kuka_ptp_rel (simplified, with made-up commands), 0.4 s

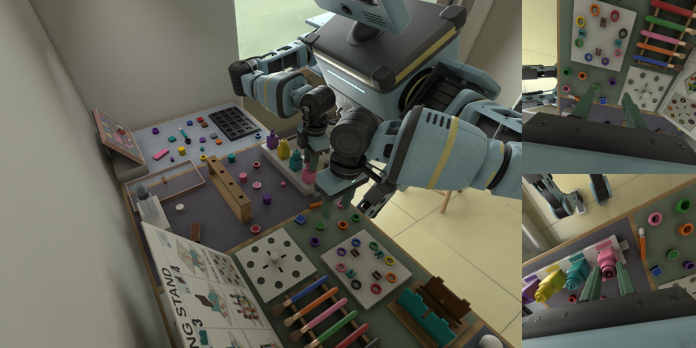R joints 115 -1 -86 110 85 -97 -64, 327 81 104, 0 0 -100, 10 99 0, 27. L joints 151 66 -112 126 -77 88 -27, 410 303 172, 0 0 -100, 100 10 0, 48. Torso joints 345. Base. Camera 728 602 666, -30 -67 -68, -90 43 -3

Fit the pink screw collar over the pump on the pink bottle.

R: PTP_REL {A1 -1.63, A2 -0.04, A3 1.01, A4 0.07, A5 -0.93, A6 -1.36, A7 47.02}
R: GRIP(16.9)
L: PTP_REL {A1 -0.12, A2 0.00, A3 -0.08, A4 -0.01, A5 -0.10, A6 -0.10, A7 -0.02}
